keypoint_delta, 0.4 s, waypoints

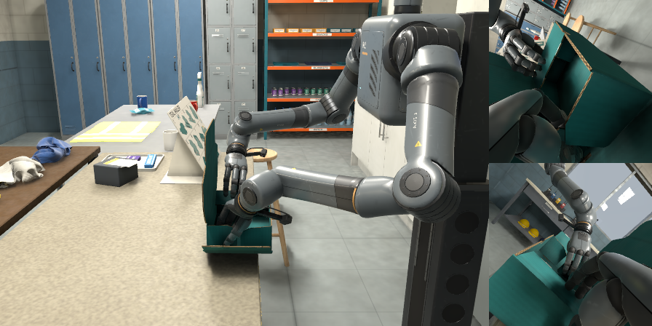R -25 476 1256, -12 90 -41, 2 -41 -91, 51, tips 17 14 124, 27 82 124, 6 81 124, -16 80 121. L -46 516 1039, -46 89 2, 7 6 -100, 0, tips 17 -37 123, 24 -52 124, 6 -52 123, -13 -49 120. Base. Camera 1325, 0 29 96, 100 0 0

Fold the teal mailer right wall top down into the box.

R500506496498499505498507511t500500500i500497500m500499501r500500500 L500503501501501499501501499t504484495i499516492m500502500r500503499 B500500500
